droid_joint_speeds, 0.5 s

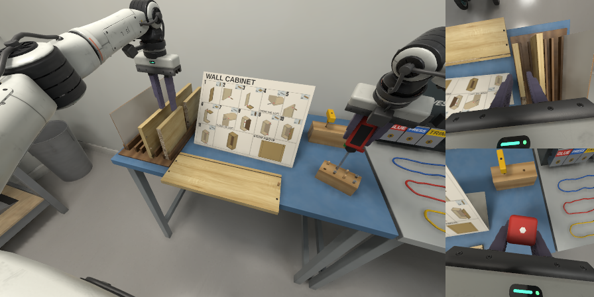R joints 100 31 -92 79 -105 84 -115, 641 -209 191, 40 -13 -91, -30 -95 0, 42. L joints 100 32 -89 33 -91 100 4, 617 397 195, 0 0 -100, -3 100 0, 36. Torso joints 396. Base. Camera 149 27 503, 70 24 -68, 33 -94 0

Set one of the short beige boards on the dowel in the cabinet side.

[-0.04, 0.02, -0.02, 0.03, -0.03, -0.04, 0.02, 0.75, -0.26, 0.08, 0.00, 0.16, 0.00, -0.26, 0.08, 0.72, 0.000, 0.000, 0.000, 0.000]
